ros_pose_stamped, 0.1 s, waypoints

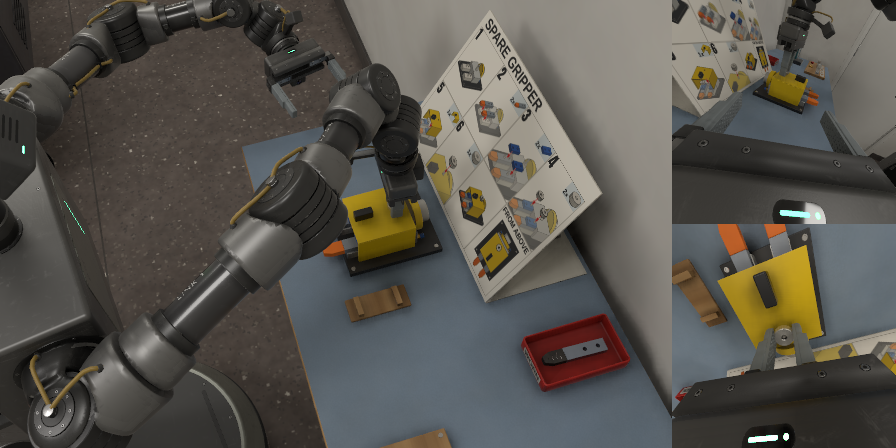R 634 -38 90, 0 0 -100, 24 97 0, 24. L 612 224 122, 10 -99 -12, -99 -10 5, 110. Base. Camera 263 -701 1190, 20 51 -84, 90 -43 -5
right_pose: {position: {x: 0.6345, y: -0.0379, z: 0.0899}, orientation: {x: -0.123, y: -0.992, z: 0.001, w: 0.002}}
right_gripper: {position: 0.0235}
left_pose: {position: {x: 0.6122, y: 0.2236, z: 0.1216}, orientation: {x: 0.566, y: -0.490, z: 0.480, w: 0.457}}
left_gripper: {position: 0.1100}
base: {forward: 0.0000, left: 0.0000, turn_left: 0.000}

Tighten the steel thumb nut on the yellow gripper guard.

right_pose: {position: {x: 0.6351, y: -0.0377, z: 0.0904}, orientation: {x: -0.116, y: -0.993, z: 0.000, w: 0.001}}
right_gripper: {position: 0.0315}
left_pose: {position: {x: 0.6126, y: 0.2231, z: 0.1225}, orientation: {x: 0.566, y: -0.490, z: 0.480, w: 0.457}}
base: {forward: 0.0003, left: 0.0000, turn_left: 0.000}
